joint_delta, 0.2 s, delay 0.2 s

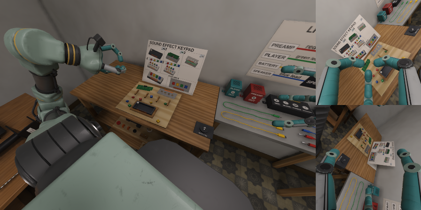R joints 69 46 -39 106 141 -89 61, 479 -114 340, 6 87 -49, 90 16 40, 142, tips 0 -82 147, 71 41 147, -71 41 147. L joints -3 59 68 142 -126 120 -118, 329 404 333, 83 -22 -51, -30 -95 -8, 23, tips 0 22 133, 16 -9 133, -16 -9 133. Torso joints 299. Base. Camera 86 38 570, 52 39 -76, 60 -80 -1

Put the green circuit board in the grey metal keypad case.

R498502501500502500498500 L503503498502501500505498t500497500i500500500m500500500 B496581518
